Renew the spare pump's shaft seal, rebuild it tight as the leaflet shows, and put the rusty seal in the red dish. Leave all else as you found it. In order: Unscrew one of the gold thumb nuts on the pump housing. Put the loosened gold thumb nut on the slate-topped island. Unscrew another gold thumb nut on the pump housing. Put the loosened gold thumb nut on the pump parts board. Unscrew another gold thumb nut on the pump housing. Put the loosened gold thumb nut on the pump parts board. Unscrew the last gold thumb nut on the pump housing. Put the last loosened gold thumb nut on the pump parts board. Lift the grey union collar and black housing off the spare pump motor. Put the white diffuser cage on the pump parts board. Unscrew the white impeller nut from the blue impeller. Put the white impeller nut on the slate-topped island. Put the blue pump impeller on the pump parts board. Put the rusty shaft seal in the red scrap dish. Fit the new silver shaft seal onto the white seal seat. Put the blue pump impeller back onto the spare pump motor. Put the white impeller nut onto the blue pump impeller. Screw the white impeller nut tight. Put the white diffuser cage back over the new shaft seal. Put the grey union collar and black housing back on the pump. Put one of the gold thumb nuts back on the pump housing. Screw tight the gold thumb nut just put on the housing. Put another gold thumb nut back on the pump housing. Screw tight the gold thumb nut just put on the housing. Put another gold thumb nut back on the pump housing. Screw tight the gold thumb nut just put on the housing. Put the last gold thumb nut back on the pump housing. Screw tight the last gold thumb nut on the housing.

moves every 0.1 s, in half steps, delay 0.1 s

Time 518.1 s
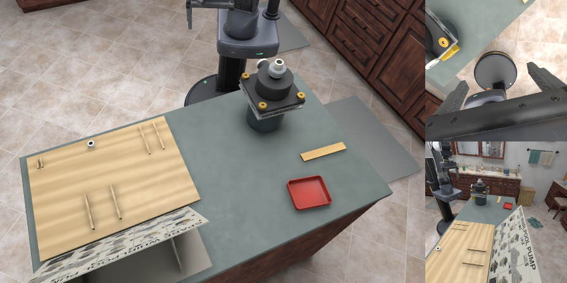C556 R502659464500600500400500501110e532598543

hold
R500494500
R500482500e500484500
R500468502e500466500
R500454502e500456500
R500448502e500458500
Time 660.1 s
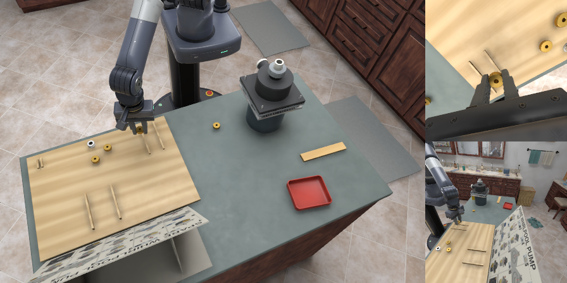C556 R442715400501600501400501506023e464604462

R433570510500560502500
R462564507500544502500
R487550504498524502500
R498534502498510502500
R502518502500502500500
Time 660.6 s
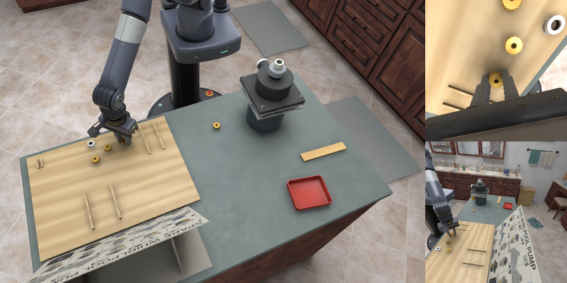C556 R432731401500600500409500541023e456613458

R502504500
hold
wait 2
R502500500500500500519
hold
hold
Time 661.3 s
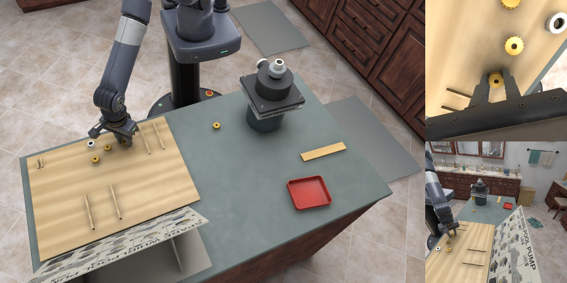C556 R432731401500600500409500541036e456614457

hold
hold
hold
R500498502
hold
R502496502
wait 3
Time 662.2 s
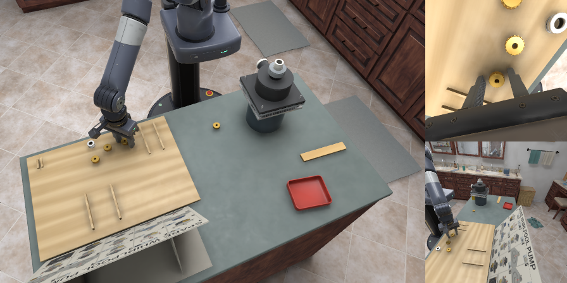C556 R432731401500600500409500541042e457614457

R502480502
R504456503500498500500
R511434504500494500500
R527422509500488500530
R554416516500482500500
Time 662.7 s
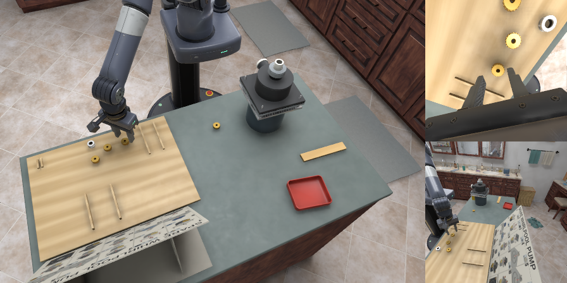C556 R435718402500600500407500536048e460606462

R578412521500476500500
R595416526500474500500
R603422528500472500500
R605428528500468498500
R605432528502464498500
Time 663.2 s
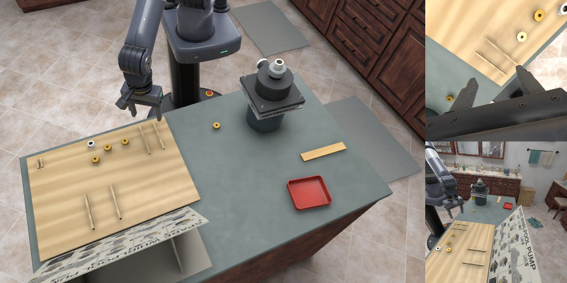C556 R459697408500600499401500512072e475589476

R607432528502462500500
R609432529500460500500
R609432529500458498500
R607434526500456498500
R607432526500456498500
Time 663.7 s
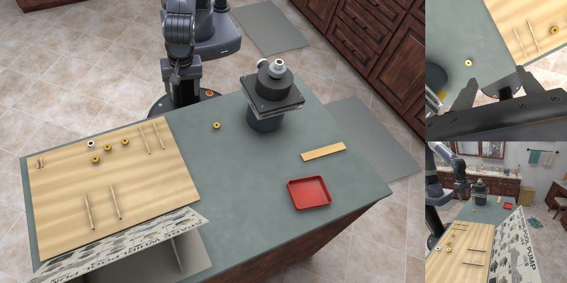C556 R488678416500600499403499474072e488580491

R607432526502456498500
R607434526502458500500
R611434527500460500500
R611440529500464498500
R613450527500466498500
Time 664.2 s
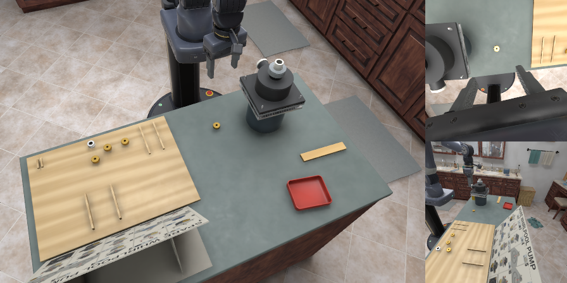C556 R518661424499600500420499440072e495577501

R619464529500470498500
R621480529500472498500
R615502528500476498500
R599518523500480500500
R576522518500486500500
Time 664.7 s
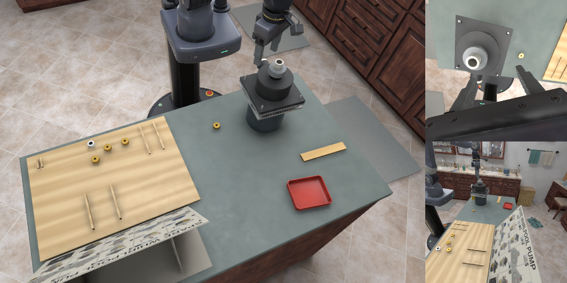C556 R548658431499600499437499422072e504578501

R552518514500492498500
R523510506500496498500
hold
hold
hold
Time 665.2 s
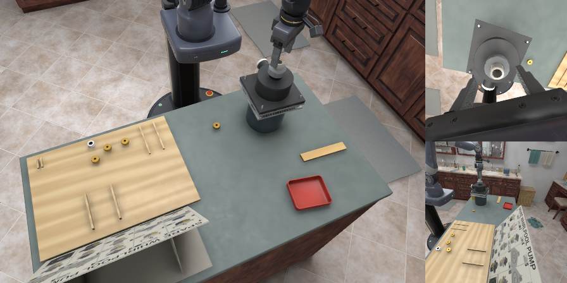C556 R555660433500600500441499420072e507579500

hold
hold
R496500499
hold
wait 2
R498520502
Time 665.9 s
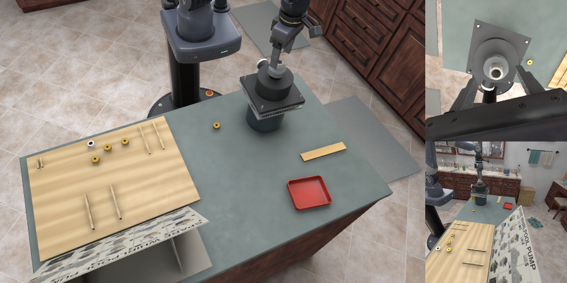C556 R555661433500600500441500420072e507579499

R498540502
R498548500
R498546500
R498544502
R500538502
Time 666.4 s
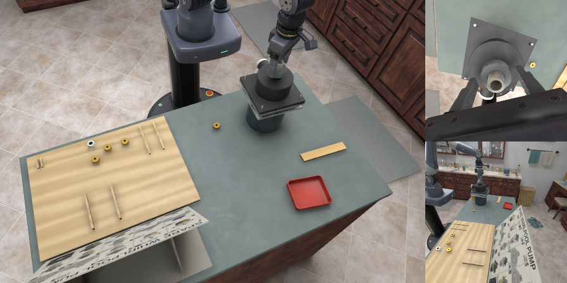C556 R555673433500600500441500420072e509581496

R500520500
hold
hold
R498500502500500500460
R498500502500500500460
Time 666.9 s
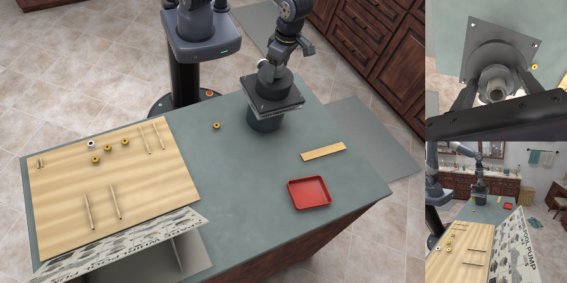C556 R555675433500600500441500420066e510581496

R498500502500500500460
R498498502500500500460
R498498502500500500490
R498498502500500500490
R498498502500500500490
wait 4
R498480502
R498460502
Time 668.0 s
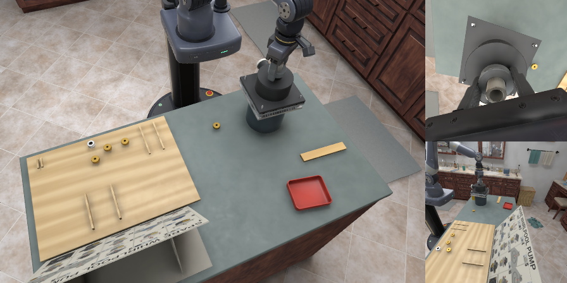C556 R555675433500600500441500420053e510581496

R498446502
R498440502
R498442502
R498442500
R492436490
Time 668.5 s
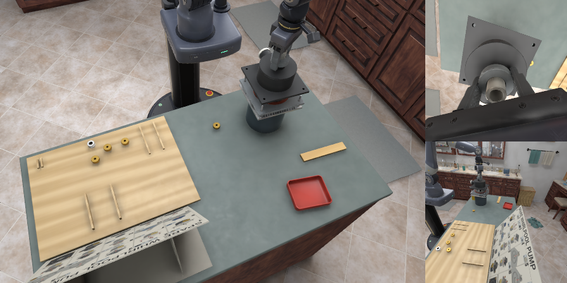C556 R555662433500600500441500420053e507579499

R480432476
R455438445500498498500
R433456414
R420478395
R419498391500498502500
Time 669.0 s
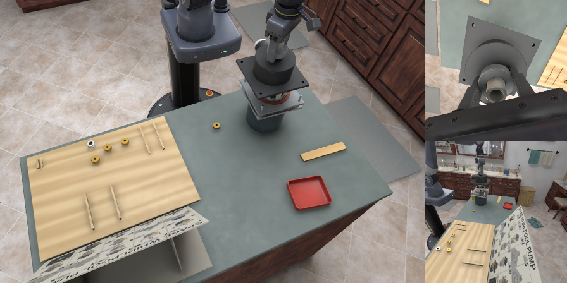C556 R545648418501600500441501419053e505582491

R421516391
R423528390498498500500
R427544391498496500500
R436560398
R451584413500498500500
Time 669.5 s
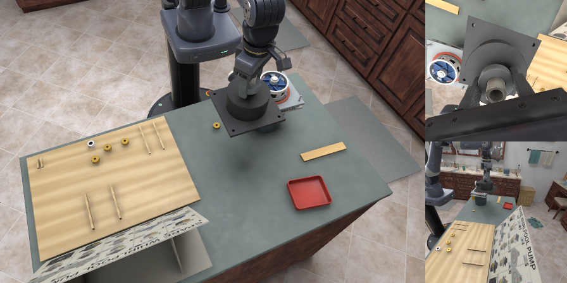C556 R526654391500600500443500418053e503592472

R470606433498498500500
R488624457498496500500
R500632478
R507632493500498500500
R508630500
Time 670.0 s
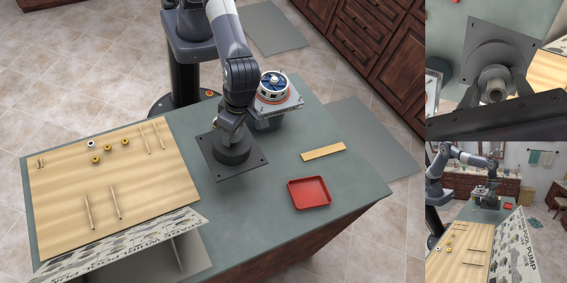C556 R519684374501600500445500416053e502608456

R507614503500498500500
R506588503
R501560504
R499538504
R500516502
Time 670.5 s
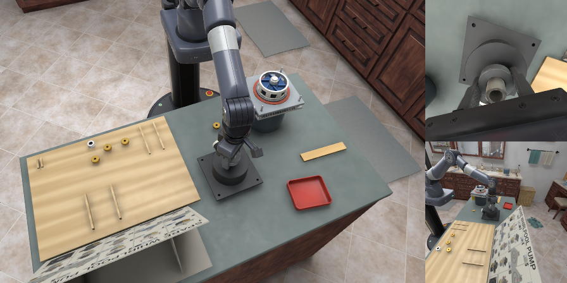C556 R520712374500600500446500416053e504617450

hold
hold
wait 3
R501496504
hold
R501496504
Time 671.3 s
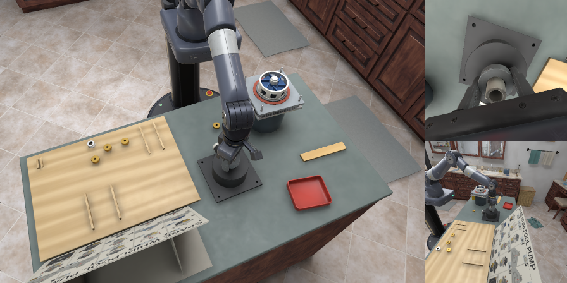C556 R521714374500600500446500416053e504619449

hold
hold
R500498502500500500519
hold
hold
hold
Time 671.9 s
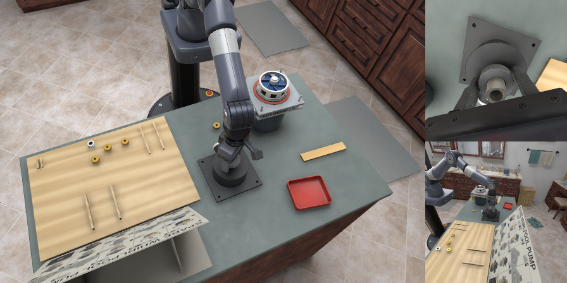C556 R521714375500600500446500416071e504618449

R498500502
hold
hold
hold
R500478502
R500456502
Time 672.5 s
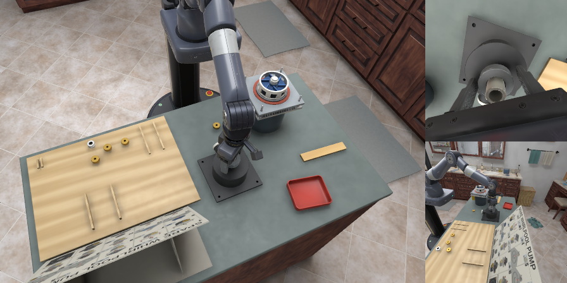C556 R521714375500600500446500416072e504619449

R500440502
R499440504
R501432506500498500500
R507424516500496500538
R523416541500496500500
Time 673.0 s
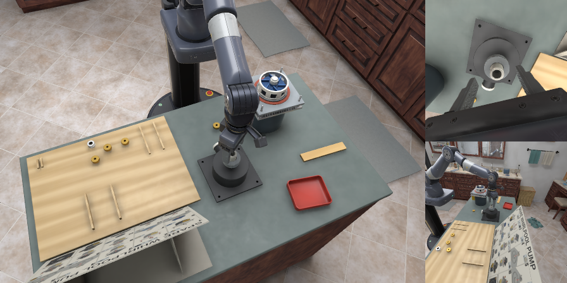C556 R522695376500600500448500415078e503610455

R536412566500494500500
R549418585500490500500
R555428596500488500500
R560444603502488500500
R561458607502488500500
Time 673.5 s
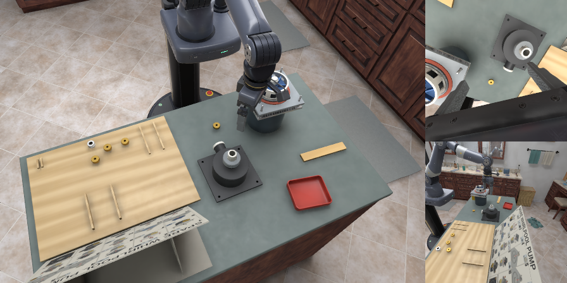C556 R535676398500600499455499411110e507591475

R566476612502486500500
R566494614500488500500
R562514605500490498500
R556526594502492498500
R542526571
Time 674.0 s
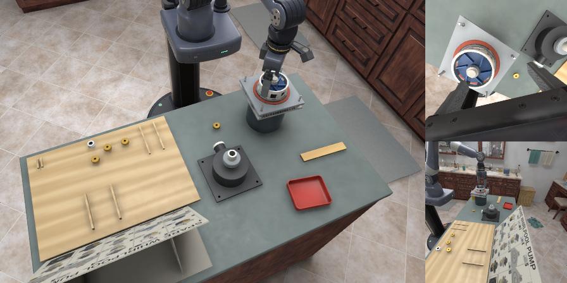C556 R551676427500600499464499407110e509582492

R530518548502498500500
R512508523500498500500
hold
hold
hold
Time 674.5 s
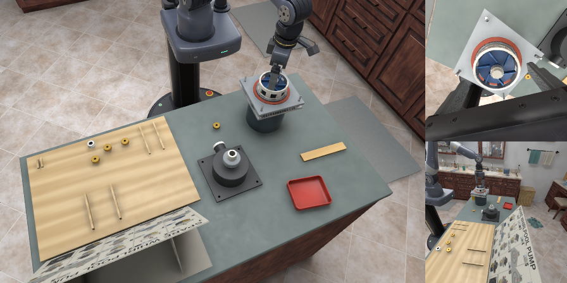C556 R555678433500600500466499406110e511581495

hold
hold
R498500500
hold
R498498500
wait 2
R498520502
R498542500
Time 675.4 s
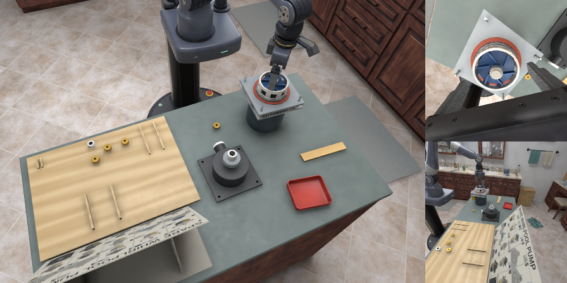C556 R555680433500600500466500406110e511582494

R498550500
R498542502
R498524502
hold
hold
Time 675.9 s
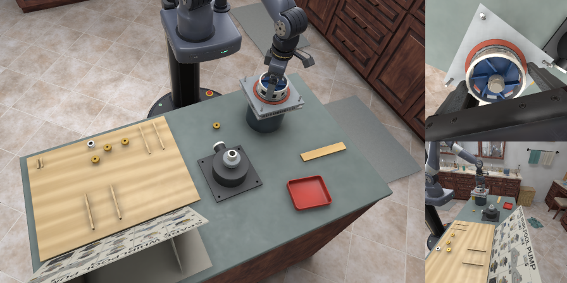C556 R555689433500600500466500406110e513584491

R498498502500500498495
hold
R498498502500500500500
R498498500500500500495
hold
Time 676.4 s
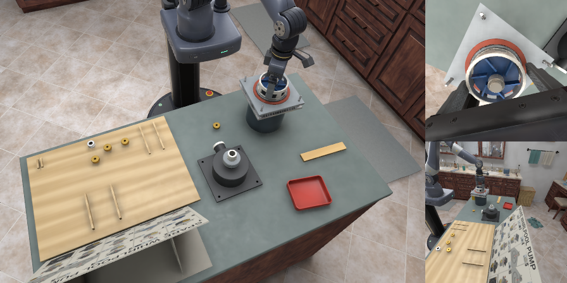C556 R555688433500600500466500406101e513584491

R498500502500500500495
hold
R500498502500500500495
hold
R498498500500500500495
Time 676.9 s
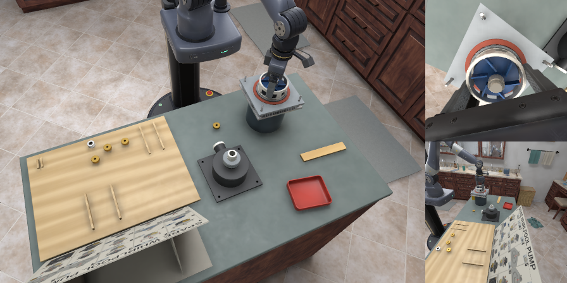C556 R555688433500600500466500406094e513584491

hold
hold
R498500502
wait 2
R498480502
R498462502
R498450502
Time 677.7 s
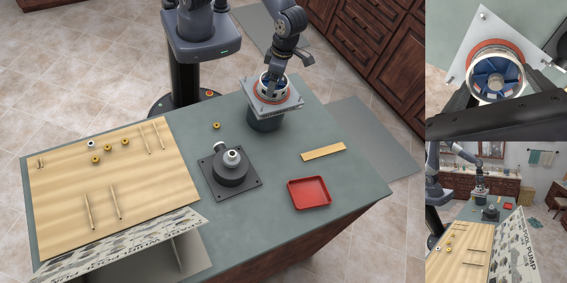C556 R555686433500600500466500406094e513584491

R498450502
R498448502
R498450502
R491444496500504500500
R478442488500510500500
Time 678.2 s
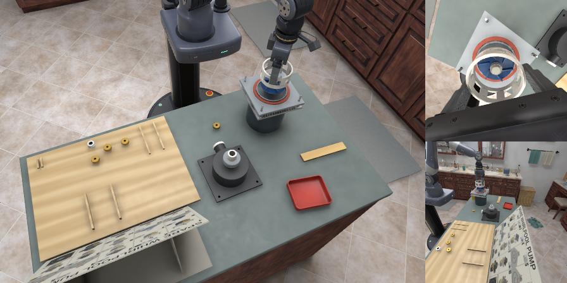C556 R554671432500600500465500406094e509580497

R447452470500518500500
R416474452500524500500
R395500440500530500500
R388522434500536500500
R390538435500540500500
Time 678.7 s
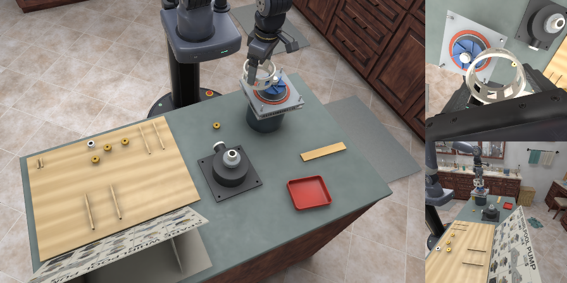C556 R533667419501600500443501418094e502580493

R392548437500544502500
R396554438498548502500
R396558438498552502500
R397562440500554502500
R397564440500554500500
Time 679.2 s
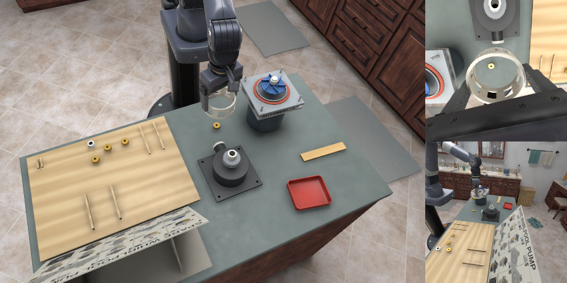C556 R508680403500600500415500447094e496585481

R399568440498552500500
R401572441498550502500
R407576444500544502500
R408582446500540500500
R416588452498536500500
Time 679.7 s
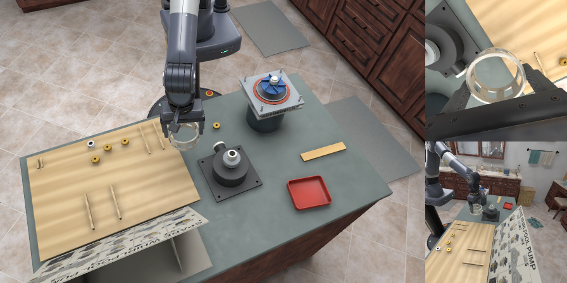C556 R479702385501600501400501493094e483602460

R427590458498532502500
R449584470498524502500
R471574482498516502500
R487556492498510500500
R498536498
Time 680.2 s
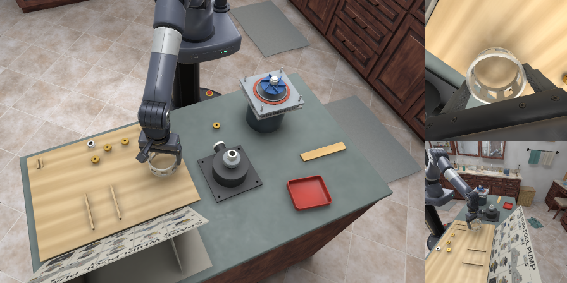C556 R467723378500600500401500514094e476618449

R502518502500500500500
hold
hold
hold
R502500502500500500516
hold
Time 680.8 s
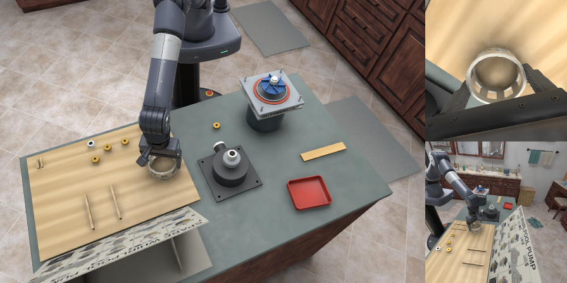C556 R467725378500600500401500514094e476619448

hold
hold
hold
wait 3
R501496504
hold
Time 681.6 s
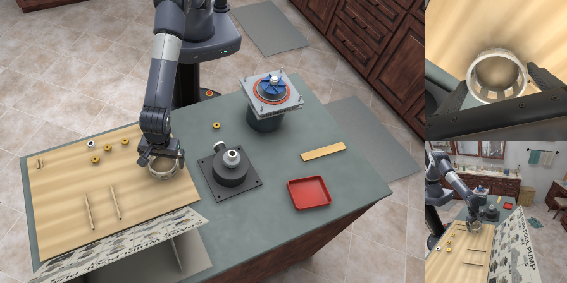C556 R467725378500600500401500514110e476619448

hold
hold
R500478502
R500458502
R505440505500508500500
R514430511500518500495
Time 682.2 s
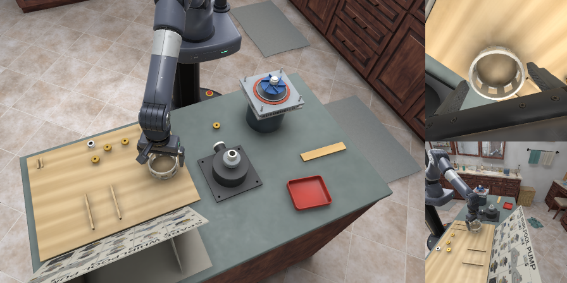C556 R467721378500600500401500514110e476617450

R540422526500530500500
R565420543500542500495
R583426554500554500500
R591436558500560500495
R596440561500570500500
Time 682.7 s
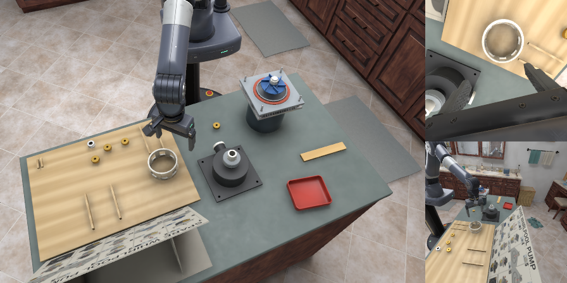C556 R480701386500600499411500545100e484601461

R598444561500576498495
R598446561500582498500
R598448561502586498495
R602446564502590498500
R600448562500588500495
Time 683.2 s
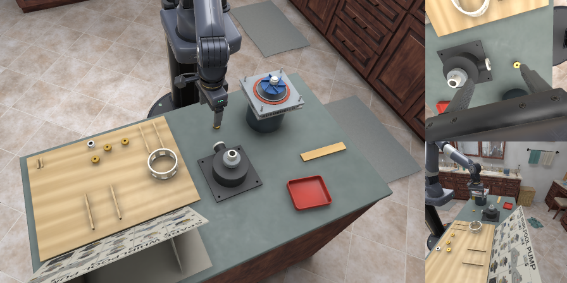C556 R509685404500600500471500596085e497586480

R600450562500584500500
R600456562500576498495
R604462564500570498500
R602472564500560498495
R596486561500552498500
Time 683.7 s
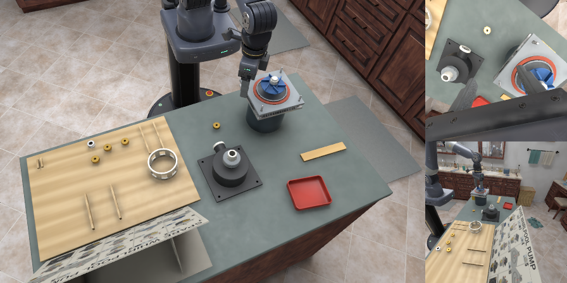C556 R537673421500600499541501591071e504581493

R586500553500542500495
R566508541500530500500
R546508527500520498495
R520504512
R505502505500502498495
